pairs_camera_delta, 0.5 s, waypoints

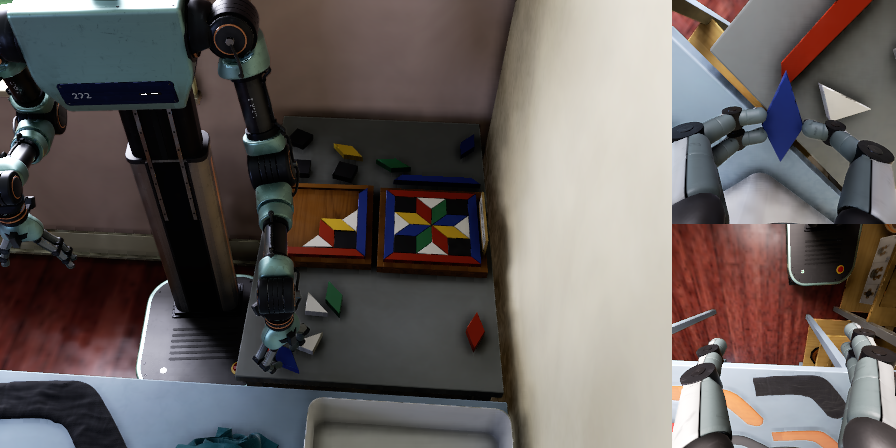R -672 82 1571, 1 65 76, 100 -3 1, 126, tips 0 -75 146, 12 74 147, -12 74 147. L -114 293 1535, 1 65 76, 73 -52 44, 34, tips 0 26 129, 12 -25 131, -12 -24 130. Base. Camera 1402, -1 -66 -75

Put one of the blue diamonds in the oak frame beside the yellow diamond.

R: position x=+0 y=+0 z=+0 rotation rx=-0.1 ry=+0.0 rz=+0.0 | L: position x=+0 y=+0 z=+0 grip=-15 thumb thumb_x=+0 thumb_y=-5 thumb_z=-1 index index_x=+0 index_y=+5 index_z=-1 middle middle_x=+0 middle_y=+4 middle_z=-1 | base forward=+4 left=-14 turn_left=+5.8
